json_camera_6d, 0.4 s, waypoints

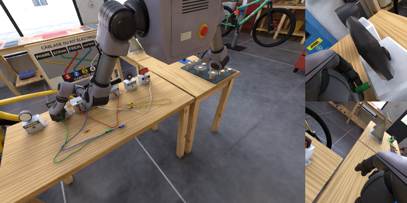R 157 -373 1162, 6 78 62, -57 -48 66, 96, tips 15 -12 123, 26 106 124, 5 106 125, -16 106 122, -40 102 103. L -595 109 923, 7 77 64, 77 -45 45, 7, tips 15 -37 123, 22 -60 125, 5 -59 124, -12 -43 56, -28 -40 51. Base. Camera 672, -7 -77 -63
{"right": {"position": [0.157, -0.373, 1.162], "rotation": [-0.817, 0.393, -0.423, -0.574, -0.483, 0.661], "gripper": 0.096, "thumb": [0.015, -0.012, 0.123], "index": [0.026, 0.106, 0.124], "middle": [0.005, 0.106, 0.125], "ring": [-0.016, 0.106, 0.122], "little": [-0.040, 0.102, 0.103]}, "left": {"position": [-0.595, 0.109, 0.923], "rotation": [-0.635, -0.458, 0.621, 0.769, -0.450, 0.455], "gripper": 0.007, "thumb": [0.015, -0.037, 0.123], "index": [0.022, -0.060, 0.125], "middle": [0.005, -0.059, 0.124], "ring": [-0.012, -0.043, 0.056], "little": [-0.028, -0.040, 0.051]}, "base": [0.000, 0.000, 0.000]}

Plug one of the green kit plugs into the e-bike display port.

{"right": {"position": [0.157, -0.374, 1.162], "rotation": [-0.817, 0.393, -0.423, -0.574, -0.483, 0.661], "gripper": 0.096, "thumb": [0.015, -0.012, 0.123], "index": [0.026, 0.105, 0.124], "middle": [0.005, 0.106, 0.125], "ring": [-0.016, 0.106, 0.122], "little": [-0.040, 0.102, 0.103]}, "left": {"position": [-0.595, 0.108, 0.924], "rotation": [-0.635, -0.459, 0.621, 0.769, -0.449, 0.455], "gripper": 0.000, "thumb": [0.016, -0.044, 0.121], "index": [0.021, -0.055, 0.123], "middle": [0.005, -0.055, 0.123], "ring": [-0.012, -0.043, 0.056], "little": [-0.027, -0.040, 0.051]}, "base": [0.000, 0.000, 0.000]}
